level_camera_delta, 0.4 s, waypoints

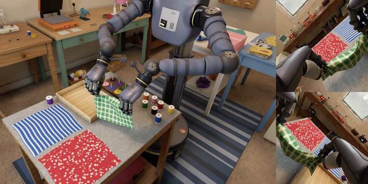R -157 581 769, -4 99 -10, -46 -11 -88, 0, tips 16 45 122, 21 57 125, 4 56 124, -12 53 121, -27 55 109. L -17 582 657, -9 99 -5, 76 10 64, 0, tips 16 -34 124, 24 -48 125, 5 -48 126, -13 -47 122, -28 -48 110. Base. Camera 1525, 4 59 81, 100 -7 0

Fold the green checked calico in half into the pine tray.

R450499523499500501500t502513494i499490496m499498499r500500500l500500500 L449499525498500502500t501479492i496511495m500508496r500500500l500500500 B500500500
